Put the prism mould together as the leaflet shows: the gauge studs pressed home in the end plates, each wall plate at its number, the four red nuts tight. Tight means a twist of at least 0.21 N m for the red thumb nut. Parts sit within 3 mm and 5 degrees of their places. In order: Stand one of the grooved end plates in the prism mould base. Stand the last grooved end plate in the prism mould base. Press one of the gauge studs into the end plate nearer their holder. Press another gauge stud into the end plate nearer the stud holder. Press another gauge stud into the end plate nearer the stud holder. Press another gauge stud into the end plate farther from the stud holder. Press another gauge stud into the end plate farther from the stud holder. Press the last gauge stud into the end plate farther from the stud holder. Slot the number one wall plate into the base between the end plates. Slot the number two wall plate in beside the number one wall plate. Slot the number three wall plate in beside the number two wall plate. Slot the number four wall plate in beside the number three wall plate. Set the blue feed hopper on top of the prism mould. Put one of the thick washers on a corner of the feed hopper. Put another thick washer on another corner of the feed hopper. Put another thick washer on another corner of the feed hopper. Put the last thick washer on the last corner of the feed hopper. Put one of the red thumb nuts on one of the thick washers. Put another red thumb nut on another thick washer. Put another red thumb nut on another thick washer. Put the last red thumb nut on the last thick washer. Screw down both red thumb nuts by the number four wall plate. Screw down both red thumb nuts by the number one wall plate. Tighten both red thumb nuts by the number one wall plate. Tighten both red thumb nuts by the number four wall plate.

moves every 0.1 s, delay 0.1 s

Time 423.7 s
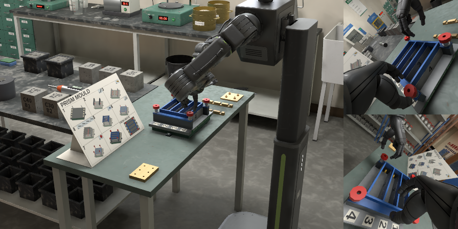C524 R523711801499600501436500423042t512512604i520567605m505567605r492534555l482532550e600647852 L517715753500600500568500427042t513488605i520433605m505433605r492466555l482467550e505655666

R524503487500475499500
R524504487500475500500
R524505487500475500500
R523506487500475499500
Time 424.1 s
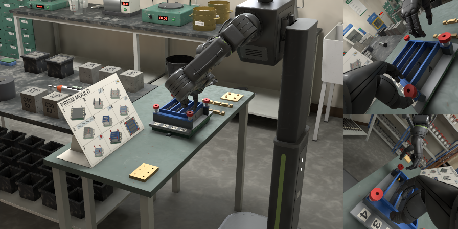C524 R531712797499600501461500408042t512512604i520567605m505567605r492534555l482532550e600647852 L517715753500600500568500427042t513488605i520433605m505433605r492466555l482467550e505655666

R522507487499476499500
R520506489499478499500e493501498
R516505491500483500500
R512503493500488500500
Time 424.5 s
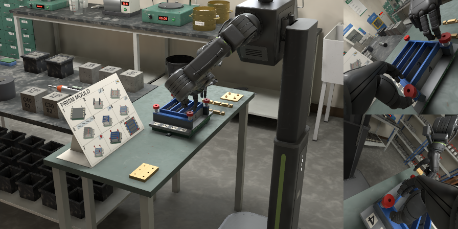C524 R537714793500600500483500401042t512512604i520567605m505567605r492534555l482532550e599648851 L517715753500600500568500426042t513488605i520433605m505433605r492466555l482467550e505655666

hold
hold
hold
hold
